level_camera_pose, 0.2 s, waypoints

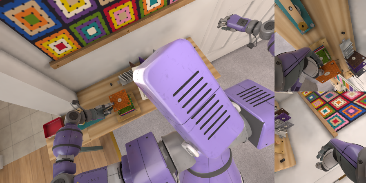R 377 728 630, -27 77 58, -78 -52 33, 12, tips 15 33 125, 24 61 125, 7 60 125, -10 40 66. L -267 770 206, 88 9 46, 8 -100 5, 2, tips 15 -39 124, 24 -56 125, 6 -56 125, -10 -43 56. Base. Camera 926, -15 93 34, 99 16 0
R594682407473577558422448533012t500500500i500500500m500500500r500500500 L433693302588509546508400505002t500500500i500500500m500500500r500500500 B500500500

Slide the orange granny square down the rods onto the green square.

Rt500501500r500500499 L433694302589508546507400504000t501487496i499506498m500505498
